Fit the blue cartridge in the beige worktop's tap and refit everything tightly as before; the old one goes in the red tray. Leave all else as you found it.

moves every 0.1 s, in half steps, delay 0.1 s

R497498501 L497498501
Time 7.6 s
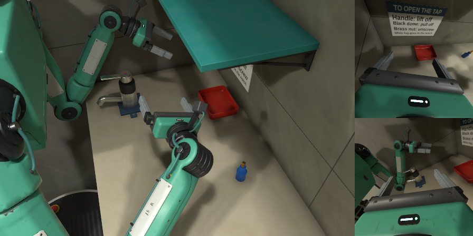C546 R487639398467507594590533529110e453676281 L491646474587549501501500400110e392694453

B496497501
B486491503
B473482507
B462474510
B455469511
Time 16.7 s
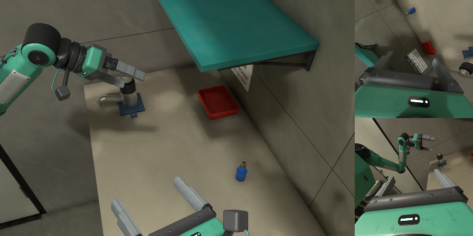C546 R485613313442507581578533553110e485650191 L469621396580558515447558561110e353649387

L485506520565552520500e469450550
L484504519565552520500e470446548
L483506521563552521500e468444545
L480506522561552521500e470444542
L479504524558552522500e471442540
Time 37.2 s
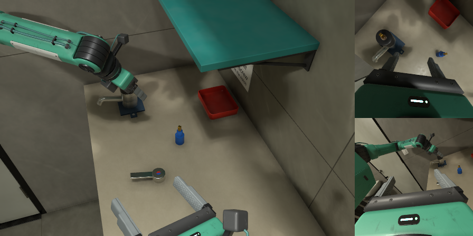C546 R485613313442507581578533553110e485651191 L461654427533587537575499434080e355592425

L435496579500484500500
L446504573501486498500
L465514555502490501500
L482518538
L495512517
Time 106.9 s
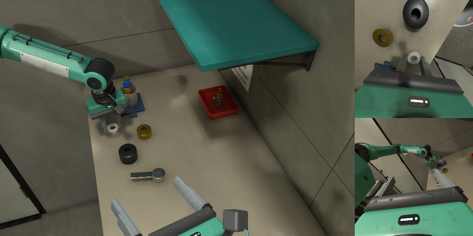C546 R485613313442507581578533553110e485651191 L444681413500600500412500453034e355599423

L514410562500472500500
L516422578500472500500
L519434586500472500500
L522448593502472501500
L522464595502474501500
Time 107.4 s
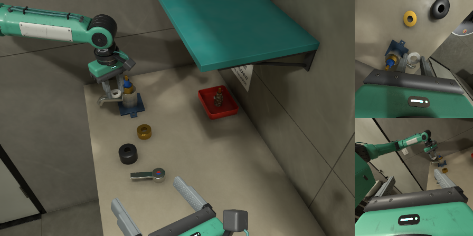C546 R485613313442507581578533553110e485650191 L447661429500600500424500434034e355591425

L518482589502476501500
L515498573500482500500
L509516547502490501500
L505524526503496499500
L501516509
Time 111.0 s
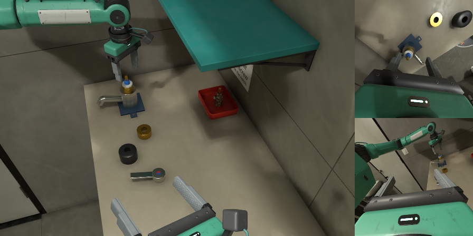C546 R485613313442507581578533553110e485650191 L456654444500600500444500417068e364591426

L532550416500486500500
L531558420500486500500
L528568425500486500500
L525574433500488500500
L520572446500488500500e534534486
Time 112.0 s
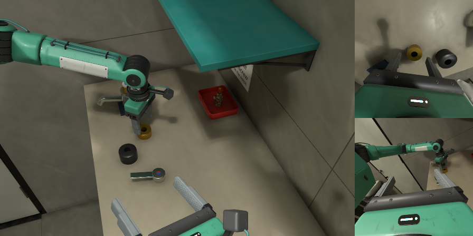C546 R485613313442507581578533553110e485650191 L468685416500600500461500408068e377607420

hold
hold
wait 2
L497498501
hold
hold
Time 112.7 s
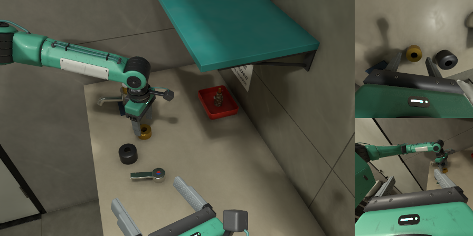C546 R485613313442507581578533553110e485650191 L468685416500600500461500408068e378608420

hold
L498512499
L496526498
L497534497
L499530497
L498524499
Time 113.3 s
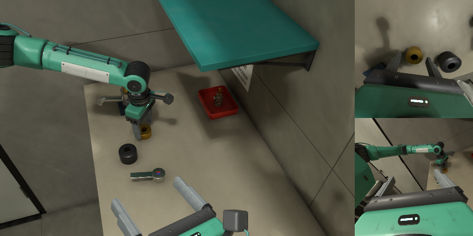C546 R485613313442507581578533553110e485650191 L468689416500600500461500408068e378610419

L498516499
L499508497
L499502497
hold
L498498499500500500460
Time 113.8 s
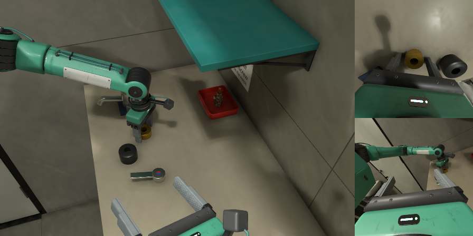C546 R485613313442507581578533553110e485650191 L468694416500600500461500408068e379612418

L498498499500502500460
L498498499500500500460
L499498497500500500490
L499498497500500500490
L499498497500500500490
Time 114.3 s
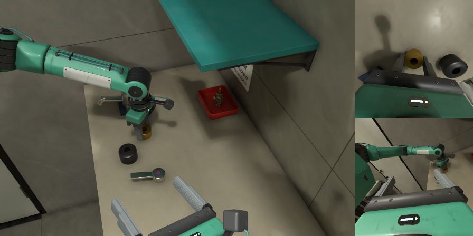C546 R485613313442507581578533553110e485650191 L468694416500600500461500408048e379612418

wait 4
L498486499
L498472499
L499450502501498498500e495476511
L497432503501494498500e494468515
L492414514500488500500
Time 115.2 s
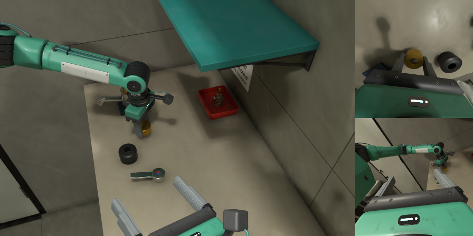C546 R485613313442507581578533553110e485650191 L468687417500600500462501408048e378609419

L488406523500482500500
L482406538500478500500
L478410549500478500500
L472418562499478502500
L469430571500480500500e478462512
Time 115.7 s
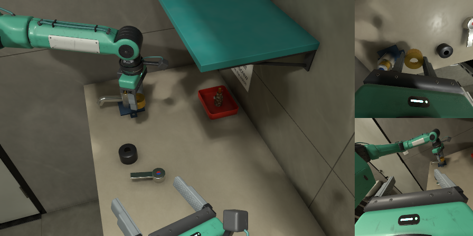C546 R485613313442507581578533553110e485650191 L463665426500600500478500402048e371600423

L466442579500480500500
L464456583500480500500
L465472581500480500500
L469490571500484500500
L475512550502490501500
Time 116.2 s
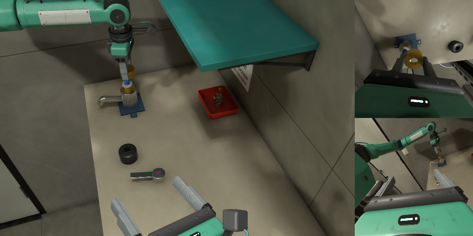C546 R485613313442507581578533553110e485650191 L454653447500600499496499400048e364592425

L485528533
L493534512
L497532501
L500528496
L499520497
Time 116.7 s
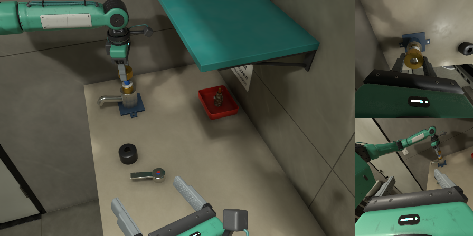C546 R485613313442507581578533553110e485650191 L452661454500600500499500400048e363594425

L499510497
hold
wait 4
L500496496
hold
hold
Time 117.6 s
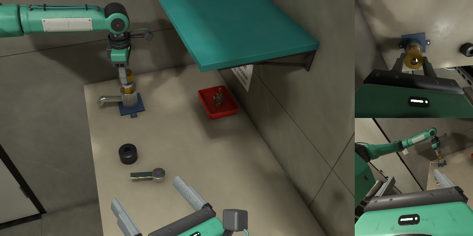C546 R485613313442507581578533553110e485650191 L452664454500600500499500400048e364596424

hold
L499504497
L499512497
L499520497e509504499
L499524497e509504499
L499524497
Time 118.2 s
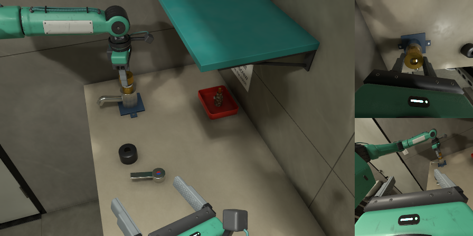C546 R485613313442507581578533553110e485651191 L452667454500600500499500400048e364596424

L500524496
L500518496
L499518497
hold
hold
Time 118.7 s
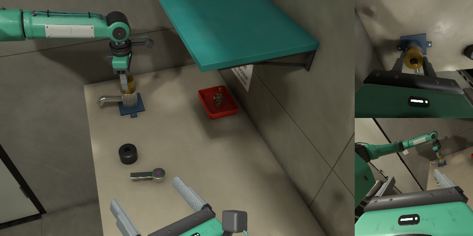C546 R484613313442507581578533553110e485651191 L452671454500600500499500400048e365598424

hold
hold
L497518497500544500500
L497518497500590500500
L498514499500612500500
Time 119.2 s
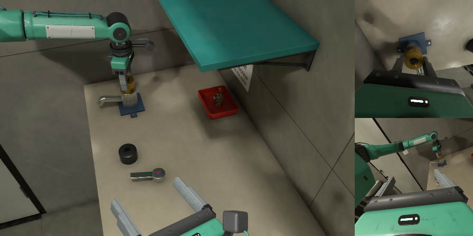C546 R485613313442507581578533553110e485651191 L452673453500600500479500402048e366598424

L499498497500614500500e506490502
L499498497500614500500
L500498496498614499500
L500498496498612499500
L500498496497612501500e510494502
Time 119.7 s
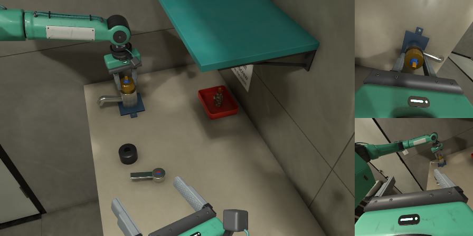C546 R485613313442507581578533553110e485650191 L452673454500600500405500468048e365597424

L498498495499612502500
L498498495499614502500
L497498497499614502500
L497498497499614502500e510494502
L497498497499614502500
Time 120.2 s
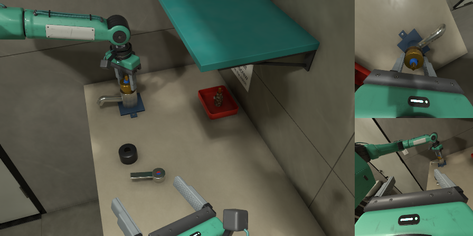C546 R485613313442507581578533553110e485650191 L452673454501600500424500565048e365595425

L497498497499612502500
L497498497499612502500
L497498497501614503500e510494502
L496498498501614503500
L496498498501614503500
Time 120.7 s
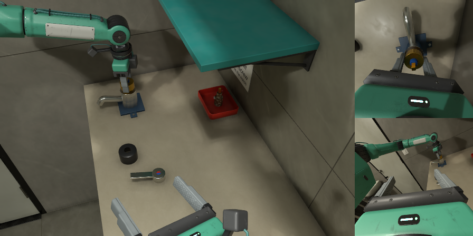C546 R485613313442507581578533553110e485650191 L452673453501600500505500600048e366594425

L496498498501612503500
L496498498501612503500
L496498498501612503500e510492502
L496498498501612503500
L496498498501614503500
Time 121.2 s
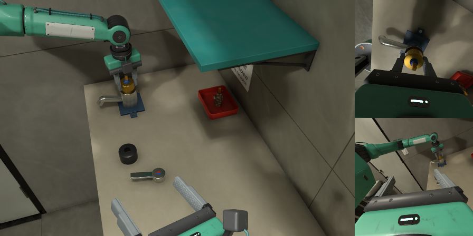C546 R485613313442507581578533553110e485650191 L452674453501600499592499538048e366593425

L497498501501614503500
L498498499501614503500
L498498499502614501500e510494502
L498498499502612501500
L498498499502606501500
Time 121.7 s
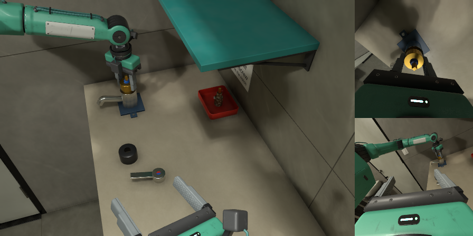C546 R485613313442507581578533553110e485650191 L452674453501600499586499449048e366592425

L498498499502568501500
hold
L498498499502504501500
hold
L500498500502500501512
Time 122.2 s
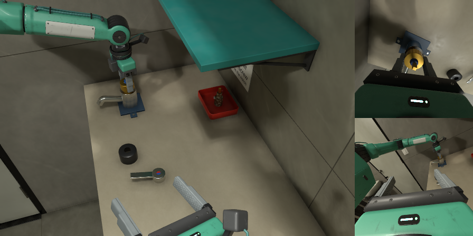C546 R485613313442507581578533553110e485650191 L452674453500600499550499414048e366591426

hold
hold
hold
L500498496500492500500
L500498496500454500500
L499498497500414500500e504500500
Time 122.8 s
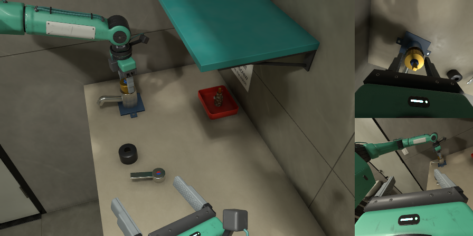C546 R485613313442507581578533553110e485650191 L452674454500600500552500415060e367591426

L499496497502392501500
L499496497502386501500
L499498497503384499500
L499498497501386498500e503504499
L499498497500386500500
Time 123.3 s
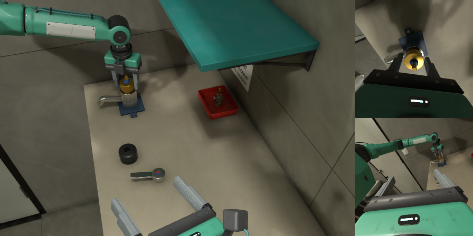C546 R485613313442507581578533553110e485650191 L452674453500600500599500489060e367592425

L499496497500386500500
L499498497502388501500
L499498497502384501500e504502500
L499498497500386500500
L499496497501388498500
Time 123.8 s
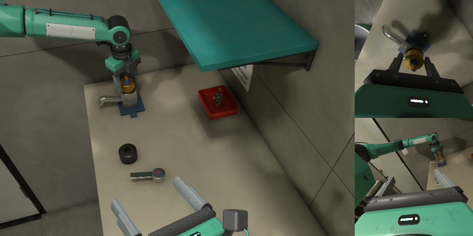C546 R485613313442507581578533553110e485651191 L452674453500600500560500580060e366593425

L499498497501386498500
L499498497500386500500e505504498
L499498497500386500500
L501496498502386501500
L499498497502386501500
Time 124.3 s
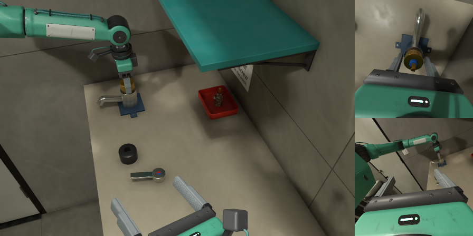C546 R485613313442507581578533553110e485650191 L452674454500600500462500593060e366594425

L499498497500388500500e503502499
L499498497501388498500
L499496497503386499500
L499496497500386500500
L499498497500386500500
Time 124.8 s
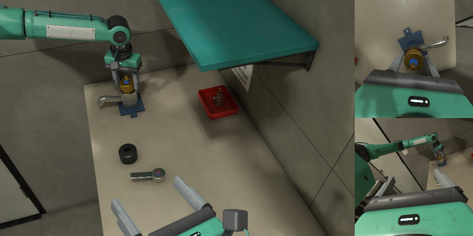C546 R485613313442507581578533553110e485651191 L452674454500600500401500515060e366596424

L499498497501386498500e504504500
L499498497503394499500
L498496499502432501500
L499498497500472500500
hold
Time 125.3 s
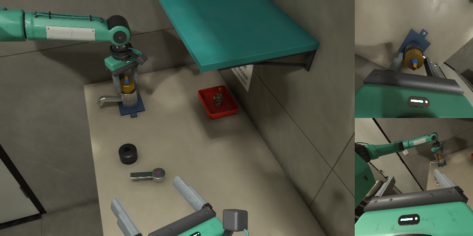C546 R485613313442507581578533553110e485650191 L452674454500600500427500431060e366597424

L499498497500500500460
L499496497500502500460
L499496497500502500460
L499496497500500500490
L499496497500508500490
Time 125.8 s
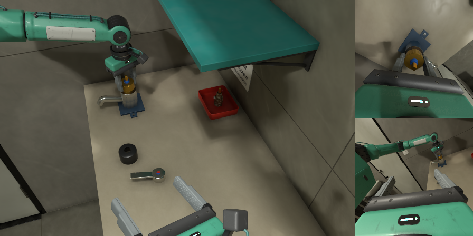C546 R485613313442507581578533553110e485651191 L452674454500600500429500430048e366597424

L499496497500546500490
L499496497500588500500
L499496497500610500500e507492503
L499496497500612500500
L497496497499612502500
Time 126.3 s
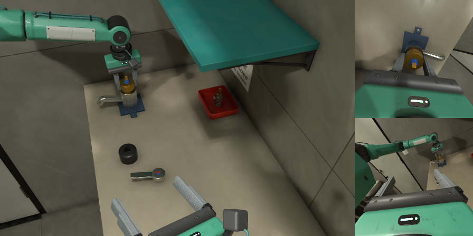C546 R485613313442507581578533553110e485651191 L452674454500600500403500475048e366596424

L497496497499614502500
L497496497499616502500
L497496497499614502500e510492502
L497496497499614502500
L497496497499614502500
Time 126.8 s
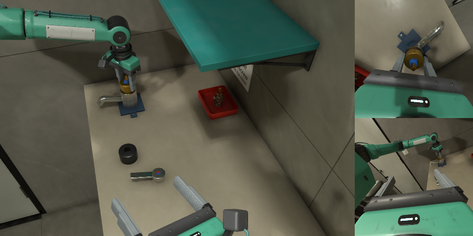C546 R485613313442507581578533553110e485650191 L452674454501600500429500570048e366595425

L497496497499614502500
L497496497499614502500e510494502
L496496498501612503500
L496496498501614503500
L496496498501614503500
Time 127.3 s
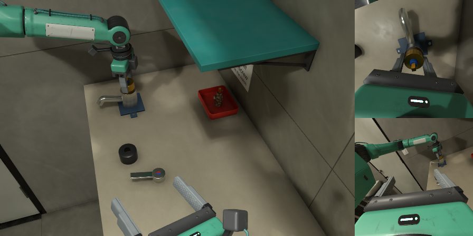C546 R485613313442507581578533553110e485650191 L452674453501600500524500597048e366594425

L496496498501614503500
L496496498501614503500e510492502
L496496498501614503500
L496496498501616503500
L498496499501614503500
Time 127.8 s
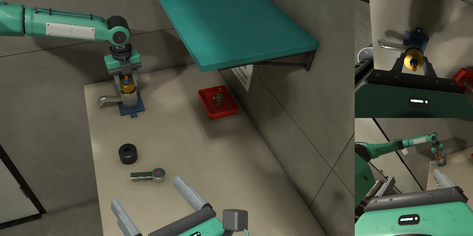C546 R485613313442507581578533553110e485650191 L452674453501600499596499529048e366592425

L498496499501612503500e508492501
L498496499501614503500
L498496499501614503500
L498496499502606501500
L498496499502568501500
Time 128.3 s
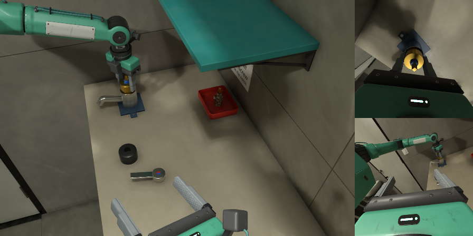C546 R485613313442507581578533553110e485651191 L452674453500600499573499432048e366591426

hold
hold
L498496499502500501500
hold
L498496499502500501512
hold
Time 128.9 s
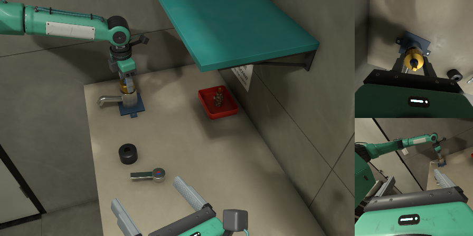C546 R485613313442507581578533553110e485651191 L452674453500600499550499413048e366592426

hold
hold
L502498496500492500500
L502498496500454500500
L499498497500412500500e506500500
L499498497502392501500
